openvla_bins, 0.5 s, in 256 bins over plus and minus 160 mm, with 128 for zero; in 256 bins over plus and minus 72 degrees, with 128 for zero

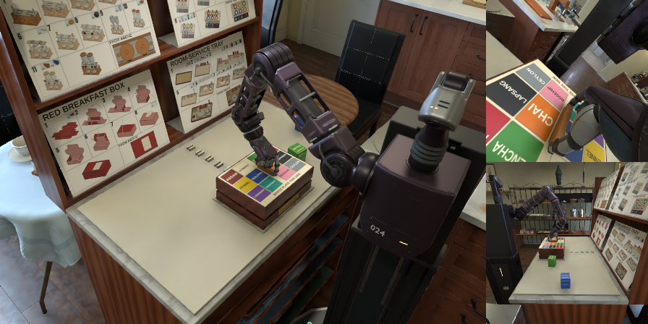R 78 18 1331, -4 77 63, 75 44 -50, 44, tips 12 1 105, 13 78 106, 5 37 53, -8 35 47, -18 35 43. Base. Camera 994, 3 -77 -64

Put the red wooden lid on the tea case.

128 134 133 128 128 128 91 128 128 128 128 128 128 128 128 128 128 128 128 128 128 128 128 128 128
